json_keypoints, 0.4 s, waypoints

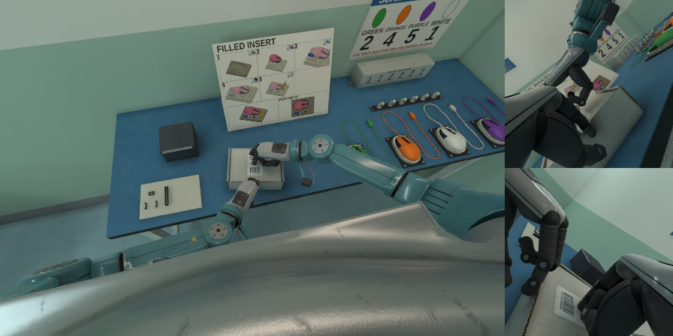R 424 -104 74, 21 37 -90, 43 79 43, 0, tips 21 44 80, 17 51 126, 6 44 74. L 341 -75 52, 41 -29 -87, -71 50 -50, 6, tips 16 -32 125, 15 -62 125, 6 -44 74. Base. Head -13 62. Camera 92 -14 686, 46 -10 -88, -22 -97 0
{"right": {"points": [399.6, -149.0, 182.8, 420.1, -111.9, 70.1, 428.7, -96.0, 78.6], "thumb": [21.2, 44.2, 80.2], "index": [16.6, 51.4, 125.5], "middle": [6.0, 43.6, 74.3]}, "left": {"points": [291.7, -41.1, 156.3, 331.6, -68.9, 45.8, 349.9, -81.9, 58.7], "thumb": [15.7, -31.7, 124.5], "index": [15.4, -61.7, 125.1], "middle": [6.4, -43.6, 74.0]}, "base": [0.0, 0.0, 0.000], "head": [-0.224, 1.082]}

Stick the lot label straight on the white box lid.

{"right": {"points": [384.4, -145.3, 177.3, 403.6, -109.0, 64.1, 412.2, -93.0, 72.5], "thumb": [21.4, 44.3, 80.2], "index": [18.1, 42.9, 122.5], "middle": [5.8, 43.2, 74.4]}, "left": {"points": [291.8, -41.1, 156.2, 331.6, -68.8, 45.7, 350.1, -81.9, 58.7], "thumb": [15.5, -31.8, 124.5], "index": [14.9, -61.6, 125.0], "middle": [6.0, -43.8, 73.9]}}
